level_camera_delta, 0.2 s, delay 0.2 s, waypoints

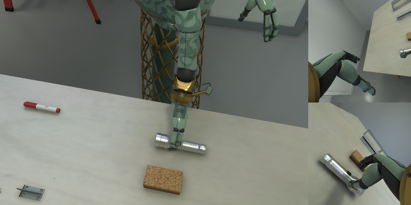R 68 707 397, -8 99 -9, -21 -11 -97, 48, tips 13 11 104, 18 71 106, 3 71 105. L 267 444 578, 0 100 0, -54 0 84, 81, tips 13 10 103, 18 -89 104, 3 -89 105. Camera 1675, 0 80 60, 100 0 0

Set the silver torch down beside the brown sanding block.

R501509500500500500501t500501500i500500499m500500500 L501500500500500500500
